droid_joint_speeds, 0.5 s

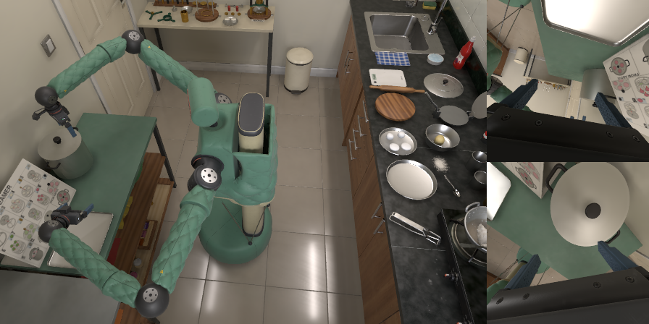R joints 125 20 -108 87 -58 87 7, 782 34 1082, 1 0 -100, 81 -59 1, 110. L joints 117 83 -110 112 147 -66 112, 635 390 962, 3 -85 -53, 100 4 0, 110. Torso joints 454. Base. Camera -198 1069 2274, 7 -60 -80, -100 -9 -2

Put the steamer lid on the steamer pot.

[0.01, 0.01, 0.00, 0.03, 0.00, 0.00, 0.02, 0.00, 0.00, 0.00, 0.00, 0.00, 0.00, 0.00, 0.00, 0.00, 0.001, 0.000, 0.000, 0.000]
